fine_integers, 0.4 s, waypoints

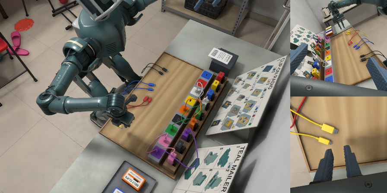R 426 -387 85, 0 11 -99, 100 4 0, 21. L 477 287 305, -7 -98 -19, -77 18 -61, 110. Base. Camera 774 -768 1081, -29 47 -84, 85 53 0
42593,-38695,8495,-21195,-22076,-1181,2071,47694,28718,30463,8211,-18822,14908,11000,0,0,0

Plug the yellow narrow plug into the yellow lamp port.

40251,-38446,8336,-16595,-28432,1502,2071,47691,28702,30484,8220,-18800,14913,11000,3,-7,0
